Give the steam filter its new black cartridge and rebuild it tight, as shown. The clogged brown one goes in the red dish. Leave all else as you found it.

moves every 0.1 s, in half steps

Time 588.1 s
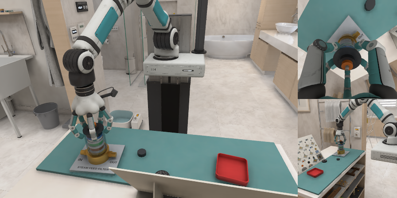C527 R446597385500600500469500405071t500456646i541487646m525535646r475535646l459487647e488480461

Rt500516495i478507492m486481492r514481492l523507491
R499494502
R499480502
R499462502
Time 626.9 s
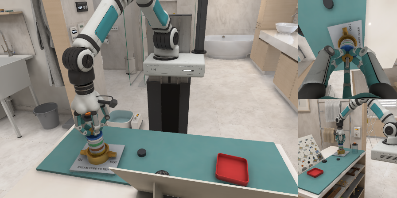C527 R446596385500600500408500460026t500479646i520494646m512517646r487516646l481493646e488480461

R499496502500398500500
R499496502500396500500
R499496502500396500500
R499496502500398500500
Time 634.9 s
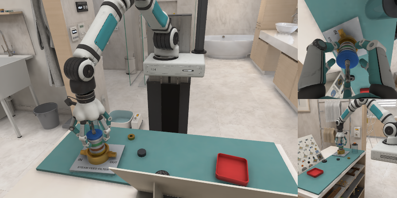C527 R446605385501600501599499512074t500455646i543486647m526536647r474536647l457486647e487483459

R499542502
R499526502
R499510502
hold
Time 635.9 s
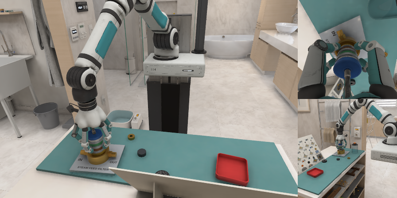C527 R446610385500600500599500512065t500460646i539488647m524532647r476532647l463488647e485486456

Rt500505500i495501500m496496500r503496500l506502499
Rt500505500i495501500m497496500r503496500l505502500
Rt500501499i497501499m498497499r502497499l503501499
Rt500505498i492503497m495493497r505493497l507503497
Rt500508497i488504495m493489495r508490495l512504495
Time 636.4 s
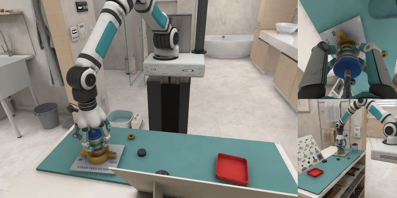C527 R446610385500600500599500512052t500466646i533489646m520528647r480528647l467489646e485486456

Ri488504495m493490495
R499494502
R499482502
R499468502
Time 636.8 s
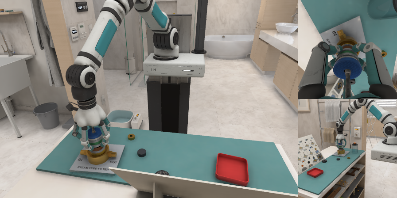C527 R445608385500600500599500512051t500466646i532489646m520527646r480527646l467489646e486486457

R501452503
R501438503
R501432503
R499434502
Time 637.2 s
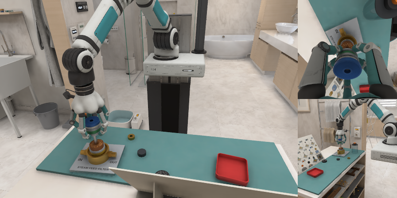C527 R446595385500600500599500512051t500466646i532489646m520527646r480527646l467489646e488480461

R499434502
R499434502
R499436502
R503440503
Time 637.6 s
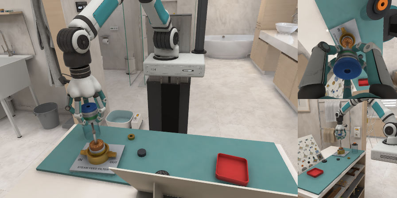C527 R446581385500600500599500512051t500466646i532489646m520527646r480527646l467489646e491475466

R518458504500502500500
R538480505500504500500
R562512509500510500500i489505496m494490496r506490496
R580536509500514500500
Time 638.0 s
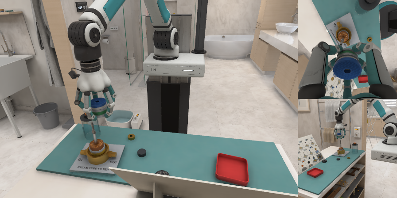C527 R456580387500600500600500506051t500466646i533489646m520527646r480527646l467489646e495471469

R585552511500516500500
R583558512500518500500
R579562511500518500500
R574566512500518500500
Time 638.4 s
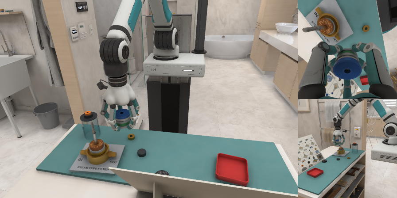C527 R474594389499600500600501492051t500466646i533489646m520527646r480527646l467489646e501471467

R570570512499518497500
R562570509499516497500
R542558507500510500500
R523544506500506500500
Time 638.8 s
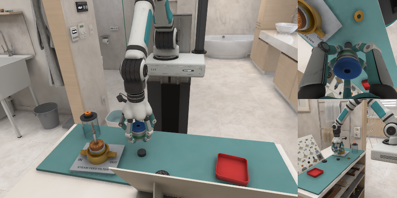C527 R486608390500600500598500482051t500466646i533489646m520527646r480527646l467489646e505474462

R509522505
R501504503
hold
hold
R499512502
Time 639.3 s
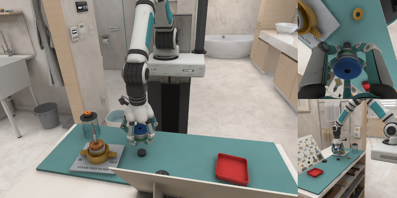C527 R487610390500600500598500481051t500466646i533489646m520527646r480527646l467489646e505475460

R499528502
R497542501
R497548501
R499546504
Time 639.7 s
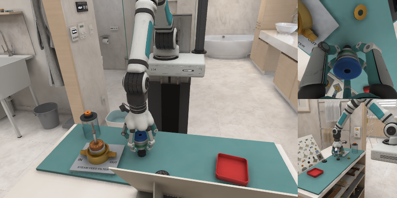C527 R487619390500600500598500481051t500466646i533489646m520527646r480527646l467489646e503480455

R499536502
R499524502
R499514502
R499506502
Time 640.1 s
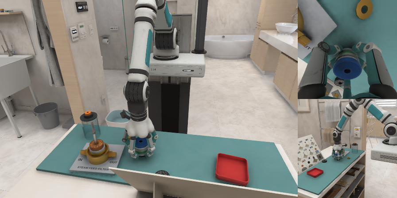C527 R487625390500600500598500481051t500466646i533489646m520527646r480527646l467489646e503483452

hold
Rm495490496r507491496l511505495
hold
Rt500505498i492504497m496492497r505493497l509504497
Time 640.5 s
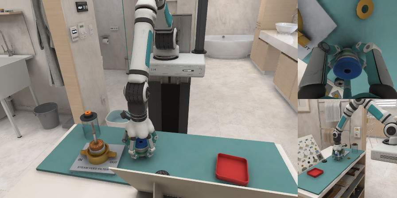C527 R487626390500600500598500481051t500466646i533489646m520527646r480527646l468489646e503484452

Rt500502499i497501499m498497499r501497499l503501499
Rt500499500i501500500m499500500r499500500l500499500
R499498504500502500500m500501500l499499500
Rt500499500r499501500l499500500
R499496502500502500500t500499500i501500500m501501500l499500500
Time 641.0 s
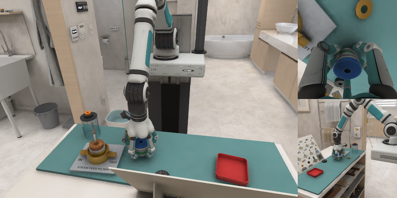C527 R487626390500600500598500481055t500464646i534489646m521529647r479528646l466488646e503483452

R499494502t500497500i503499500m502502500r498502500l497499500
R499478502498502499500t500495500i505498500m504505500r497505500l495499500
R499460502
R499434502500500500500t500497500i503499500
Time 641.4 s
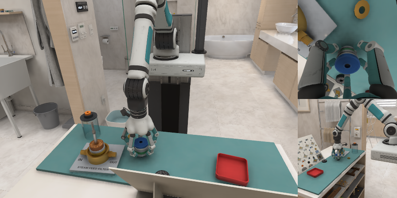C527 R487621390500600499598500479064t500460646i538487646m524533647r476532647l462487646e503481455

R497416503
R489408502l499500500
R477408500
R459412496
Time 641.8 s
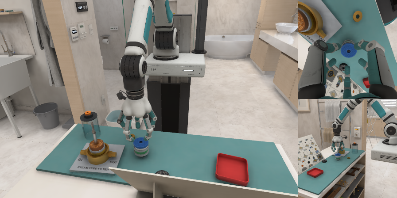C527 R484602390500600500598500479067t500459646i540487646m525534647r475534647l460487646e505472464

R447420494500498500500
R436426494
R428432494
R422442493
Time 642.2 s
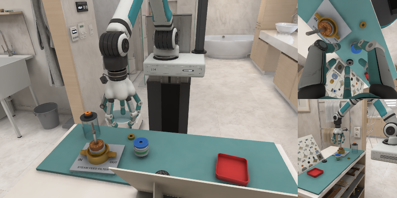C527 R471585388500600499598500480067t500459646i540487646m525534647r475534647l460487646e501469470

R415454493502498501500
R412472492
R413488493
R432504495
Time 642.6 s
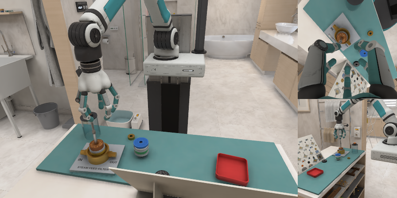C527 R452579386500600500598500481067t500459646i540487646m525534647r475534647l460487646e494472468

R455512497
R479508499
R495500502
hold
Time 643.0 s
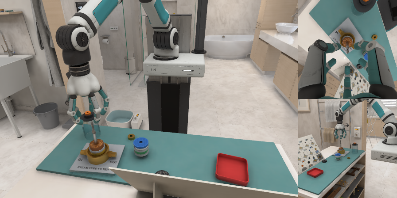C527 R445581385500600500598500481067t500459646i540487646m525534647r475534647l460487646e491475466

hold
R501516503
R501536503
R501552503
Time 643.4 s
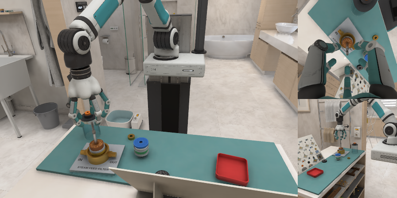C527 R446584385500600500598500481067t500459646i540487646m525534647r475534647l460487646e490476465

R499560502
R499562502
R501562503
R501562503
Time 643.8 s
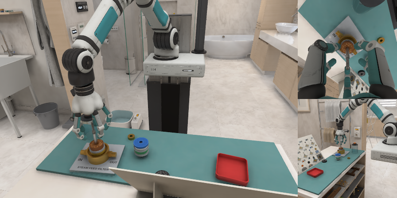C527 R445597385500600500598500481067t500459646i540487646m525534647r475534647l460487646e488481460

R499560502
R499548502
R501536503
R501524503
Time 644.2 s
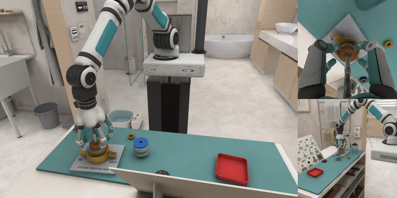C527 R446610385500600500598500481067t500459646i540487646m525534647r475534647l460487646e486486457

R501518503
R499510502
hold
hold
Rt500503500i497501500m498497500r502497500l503501500
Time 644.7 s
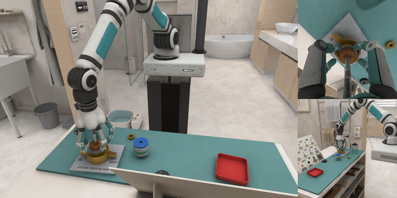C527 R445611385499600500598500481067t500459646i540487646m525534647r475534647l460487646e485487456

Rt500506500i494502500m496494500r504494500l506502500
Rt500509500i491503500m494492500r506492500l509503500
hold
Rt500503499i495502498m497496498r503496498l505502498
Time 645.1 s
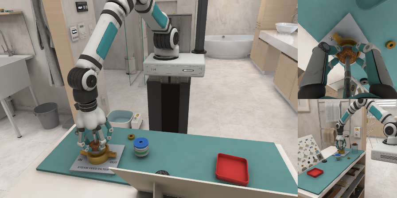C527 R445611385499600500598501481050t500467646i531489647m519527647r481526647l468490646e485487456

Rt500503499i494502498m496495498r504495498l506502498
R501500504t500504499m496494498l505502498
R501482504m497495499l504501499
R501458503
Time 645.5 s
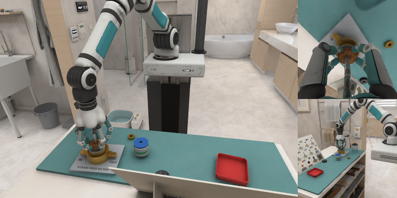C527 R445609385500600500598500481048t500468646i530490646m519526646r482525646l470490645e486486457

R501434503
R501424504
R501424504
R499426502
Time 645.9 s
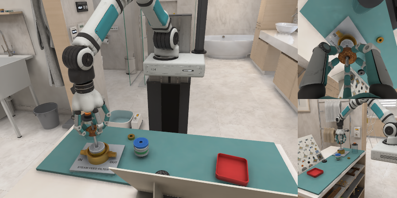C527 R446593386500600500598500481048t500468646i530490646m519526646r482525646l470490646e489479462

R500426500
R500426500
R499432502
R511450500
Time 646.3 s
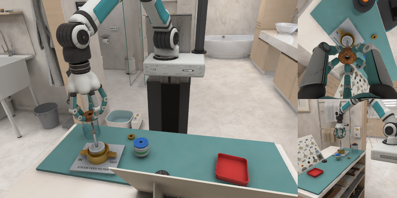C527 R446578385500600500598500481048t500468646i530490646m519526646r482525646l470490646e491474467

R531476496
R556500492500498500500
R581514488
R594520487501498498500
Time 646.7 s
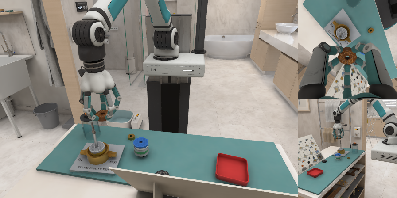C527 R460579383500600500598500482048t500468646i530490646m519526646r482525646l470490646e497472467

R596522485501498498500
R596524485498498499500
R596524485498496499500
R596524485
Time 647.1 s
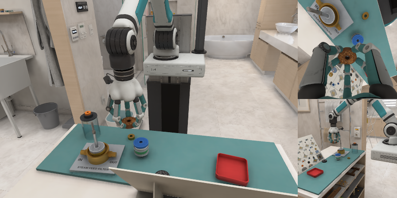C527 R482584379500600500599500484048t500468646i530490646m519526646r482525646l470490646e504471466

R596526485500498500500
R596526485500498500500
R596526487501496498500
R594528487
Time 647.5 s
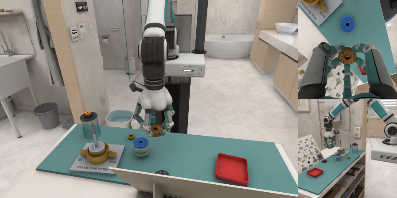C527 R504591376500600501599500487048t500468646i530490646m519526646r482525646l470490646e512473462

R593528484498498499500
R595526485498496499500
R595526485
R595526485499498497500
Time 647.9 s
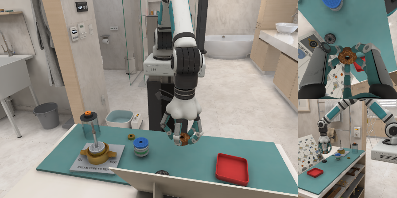C527 R525597372500600500599500488048t500468646i530490646m519526646r482525646l470490646e521476457

R594528487501498498500
R594526487500498500500
R594526487498496499500
R594528487
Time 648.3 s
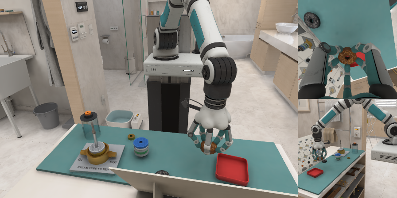C527 R547604368499600500600501491048t500468646i530490646m519526646r482525646l470490646e530482452

R592528486
R579522488501498498500
R558516493
R533508497
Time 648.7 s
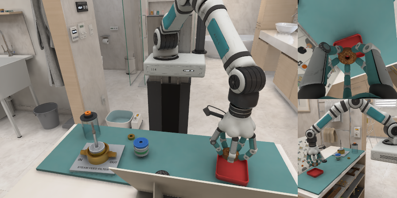C527 R563609366500600501600500492048t500468646i530490646m519526646r482525646l470490646e539489448

R513502500t500505498m497495498r502497499l504500499
hold
R499498502498500499500
hold
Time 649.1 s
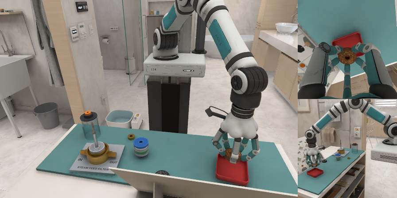C527 R564609365500600500600500492048t500468646i530490646m519526646r481525646l470490646e540490448

hold
R501508503500508500500
R503520503500518500500
R508524503500524500500
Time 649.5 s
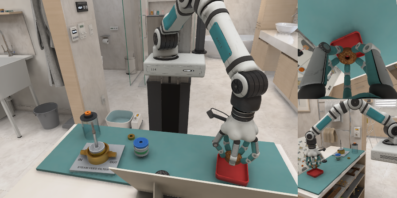C527 R565613366500600500598500482048t500468646i530490646m519526646r481525646l470490646e540491447

R510524501500528500500
R509530503500526500500
R508536503498522499500
R504536501498514499500
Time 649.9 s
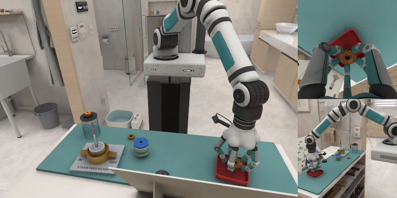C527 R567620366500600500594500465048t500468646i530490646m519526646r481525646l470490646e542496444

R499534502
R499526504
R499516504
R499506502
